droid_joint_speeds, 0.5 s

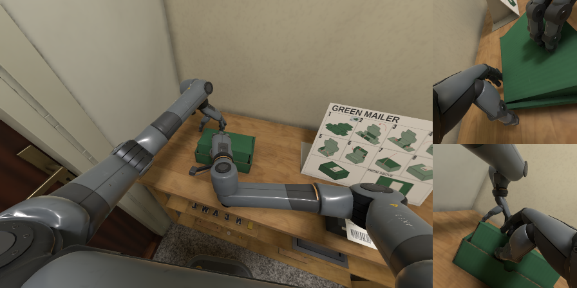R joints 48 33 -85 110 -22 -77 108, 527 73 114, 51 20 -84, 86 -1 52, 38, tips 18 19 123, 26 72 124, 6 75 124, -15 74 121. L joints 52 19 -25 59 60 -83 -49, 666 112 66, -8 15 -99, -24 96 17, 83, tips 16 3 124, 28 -96 125, 6 -96 125, -17 -96 121. Torso joints 686. Base. Head 8 50. Camera 127 11 616, 64 9 -77, 14 -99 0

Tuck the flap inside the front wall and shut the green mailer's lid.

[0.02, -0.20, 0.02, -0.03, 0.18, -0.39, -0.21, 0.48, -0.001, -0.013, 0.000, 0.003, 0.020, 0.000, 0.000, 0.018, 0.001, -0.002, 0.015, -0.001, 0.00, 0.00, 0.00, 0.00, 0.00, 0.00, 0.00, 0.14, 0.000, 0.000, 0.000, 0.000, 0.000, 0.000, 0.000, 0.000, 0.000, 0.000, 0.000, 0.000, 0.000, 0.000, 0.000, 0.000, 0.00, 0.00]
